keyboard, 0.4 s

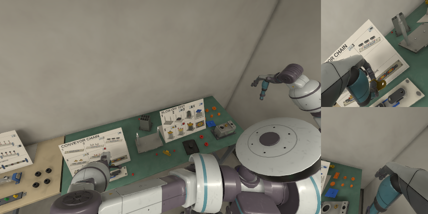R 697 672 793, 0 100 0, 6 0 100, 119, tips 21 -14 152, 30 130 154, 6 130 155. L -357 1038 410, -12 99 -3, 30 1 -95, 0, tips 25 -49 132, 29 -67 135, 9 -56 78. Base. Camera 2012, 1 73 68, 100 -1 0

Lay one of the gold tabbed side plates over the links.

L> a17 f47 s26 i2 q8 j1
